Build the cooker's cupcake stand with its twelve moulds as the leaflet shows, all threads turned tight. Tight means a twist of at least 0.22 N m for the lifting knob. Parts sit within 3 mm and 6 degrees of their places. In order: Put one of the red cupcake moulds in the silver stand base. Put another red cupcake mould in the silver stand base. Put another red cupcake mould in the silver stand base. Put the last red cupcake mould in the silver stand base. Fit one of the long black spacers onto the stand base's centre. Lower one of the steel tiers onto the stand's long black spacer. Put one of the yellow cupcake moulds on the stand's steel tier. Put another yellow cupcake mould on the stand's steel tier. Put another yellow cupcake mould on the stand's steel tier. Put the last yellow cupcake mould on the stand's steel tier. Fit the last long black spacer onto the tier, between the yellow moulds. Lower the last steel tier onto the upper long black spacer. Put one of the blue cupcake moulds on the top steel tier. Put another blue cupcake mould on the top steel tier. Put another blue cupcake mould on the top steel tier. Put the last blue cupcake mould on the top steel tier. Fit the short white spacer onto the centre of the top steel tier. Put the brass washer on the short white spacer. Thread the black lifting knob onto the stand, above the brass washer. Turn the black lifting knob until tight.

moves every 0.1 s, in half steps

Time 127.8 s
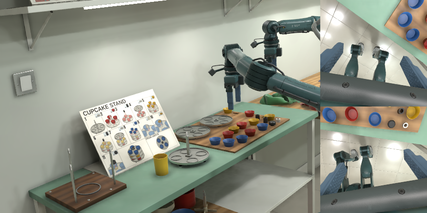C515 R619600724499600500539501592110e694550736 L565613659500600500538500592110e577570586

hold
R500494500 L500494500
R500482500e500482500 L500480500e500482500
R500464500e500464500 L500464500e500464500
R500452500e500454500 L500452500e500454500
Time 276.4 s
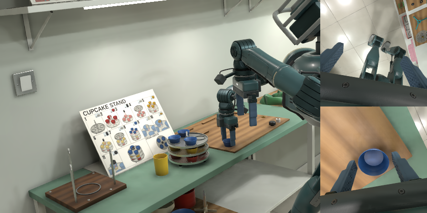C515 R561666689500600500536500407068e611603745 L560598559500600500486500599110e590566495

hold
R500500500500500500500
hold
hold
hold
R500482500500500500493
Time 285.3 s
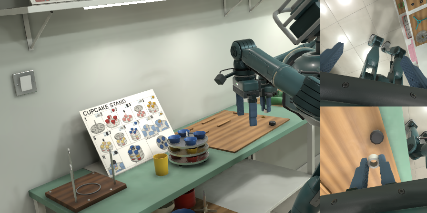C515 R613648743501600500565499424021e684570737 L560598559500600500486500599110e590566495

R396482420501490501500
R396482420500490500500
R396484420500490500500
R396484420500490500500
R396484420501490501500
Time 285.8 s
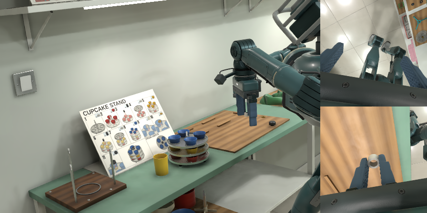C515 R585644721501600500572499430021e653582751 L560598559500600500486500599110e590566495

R395482418500488503500
R395482418499488501500e354546491
R396484420500490500500e356534475
R396484420500490500500e361524461
R395482418501490501500e367518447
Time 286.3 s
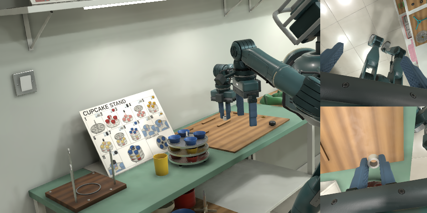C515 R557639699501600500578499437021e613594747 L560598559500600500486500599110e590566495

R395482418500490503500e375508436
R396484417499488501500
R399484420499490501500
R402486423500492503500
R411492431500492503500
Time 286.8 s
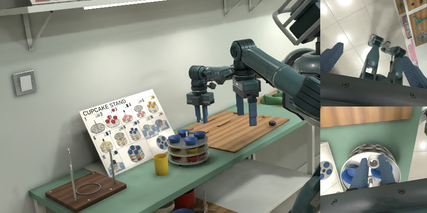C515 R530635677501600500583499444021e584594727 L560598559500600500486500599110e590566495

R422498440
R438502452
R452504463
R469504478
R486502492
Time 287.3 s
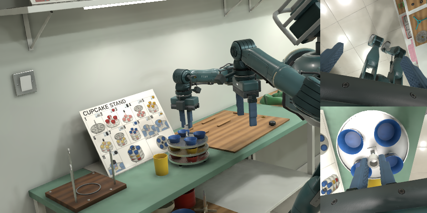C515 R515635665500600500584500446021e572593712 L560598559500600500486500599110e590566495

hold
hold
hold
R500502500
R500508500499500499500
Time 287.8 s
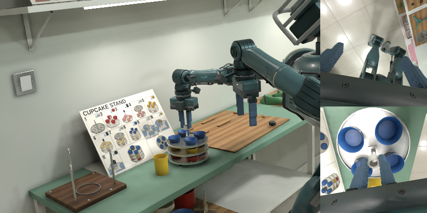C515 R514635665500600500584500446021e572593711 L560598559500600500486500599110e590567495

R501510501497500497500
R501512501
R499510501499500499500
R500512500
R500512500
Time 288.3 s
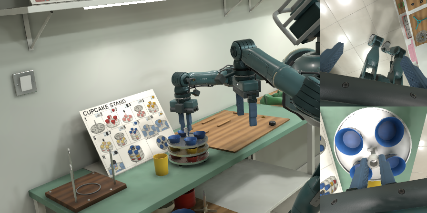C515 R514638665502600498584498446021e572594712 L560598559500600500486500599110e590567495

R500510500
R500510500
R500510500
R500512500
R500512500
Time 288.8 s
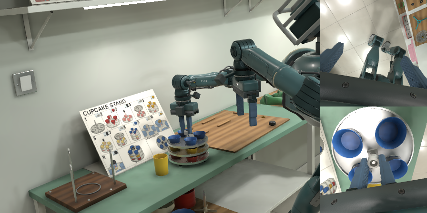C515 R514641665501600498584498446021e573595712 L560598559500600500486500599110e590567495

R500512500
R500510500
R500510500
R500510500
R500508500
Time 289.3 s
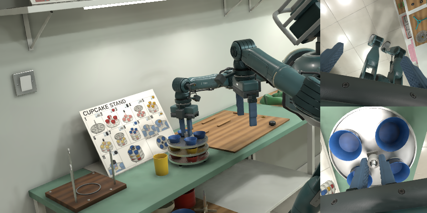C515 R514644665501600498584498446021e573597712 L560598559500600500486500599110e590567495

hold
hold
hold
R500508500
R500514500
hold
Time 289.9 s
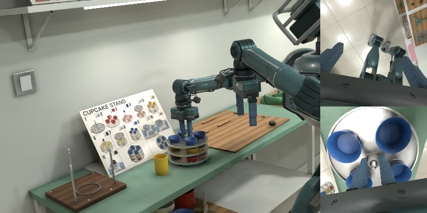C515 R514646665501600498584498446021e573598712 L560598559500600500486500599110e590567495

hold
hold
R500502500500500500510
R500502500500500500507
R500500500
hold
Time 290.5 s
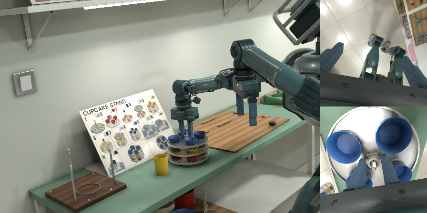C515 R514646665501600498584498446028e573598712 L560598559500600500486500599110e590567495

R500480500
R500448500
R517434520
R547448552
R571474582
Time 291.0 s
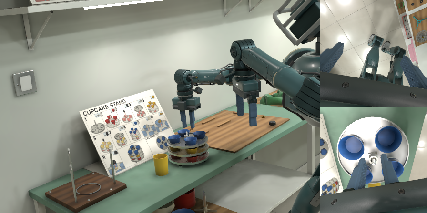C515 R519635670501600498584498446028e576593718 L560598559500600500486500599110e590567495

R582498593500502500500
R585512596500502500510
R587516597500502497500
R587516597500502497500
R587516597
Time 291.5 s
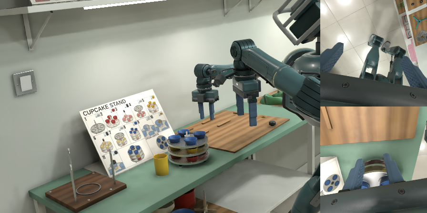C515 R541637696501600498583499445038e600595741 L560598559500600500486500599110e590567495

R588514596501502499500
R587514594
R585514596500502500500
R585514596500502500500
R587514594
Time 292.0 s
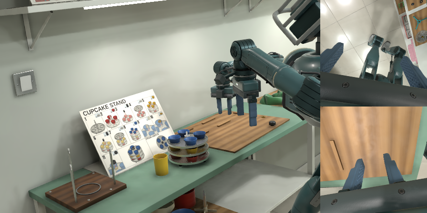C515 R564640722500600499582499443038e633590752 L560598559500600500486500599110e590567495

R587514594499502499500
R585514596499504499500
R585514596
R585514596501502499500
R585514596e582470474
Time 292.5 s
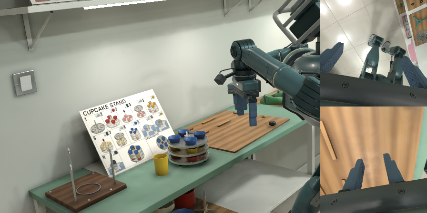C515 R587644748501600499581499442038e662579749 L560598559500600500486500599110e590567495

R584514594500502500500e568478474
R584514594e559482474
R582514593501502501500
R580514590
R573516580500502500500
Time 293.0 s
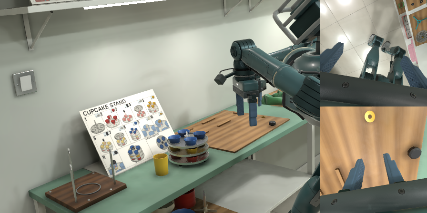C515 R610648773500600500580500441038e676574743 L560598559500600500486500599110e590566495

R560522568
R543530548
R526536528
R511528514
R503514506
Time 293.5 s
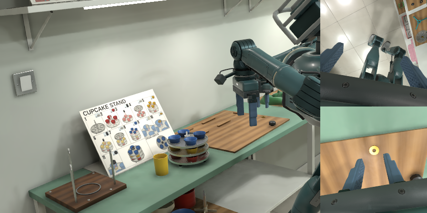C515 R620655784500600499580500440038e677574743 L560598559500600500486500599110e590566495

hold
hold
hold
R500520497e497510503
R500542494
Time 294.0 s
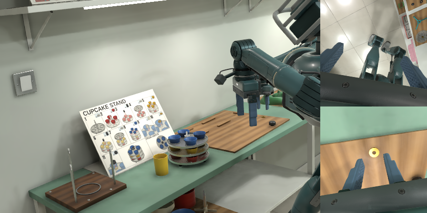C515 R621659784500600500580500440038e676575743 L560598559500600500486500599110e590566495

R499550496
R499544499
R500534500
R500524500
R500514500
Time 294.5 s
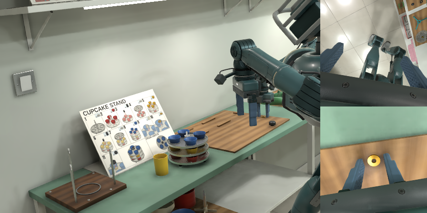C515 R620668784500600500580500440038e673577745 L560598559500600500486500599110e590566495

hold
R500500500501502499500
hold
R500500500500500500500
hold
hold
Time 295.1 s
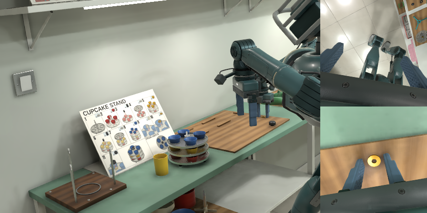C515 R620668784500600500580500440038e673577745 L560598559500600500486500599110e590566495

R500500500500500500480
hold
hold
hold
R500494500
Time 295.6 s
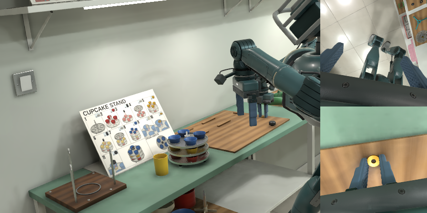C515 R620668784500600500580500440022e673577745 L560598559500600500486500599110e590566495

R500466500
R497436494500500500494
R476426470e520490489
R450432445e513496493
R429452424500498500500
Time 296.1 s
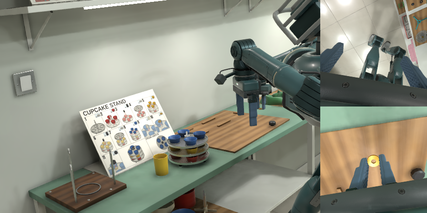C515 R615654778500600500580500440021e677574742 L560598559500600500486500599110e590566495

R419472411
R416484406500498500500
R418486407500498500500
R416484408500498500500
R415484407500498500500
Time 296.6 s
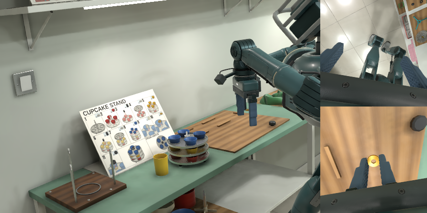C515 R593648753500600501581500441021e666577748 L560598559500600500486500599110e590566495

R415484407
R416484408500498500500
R416484408500496500500
R415484407
R415482407e387536501
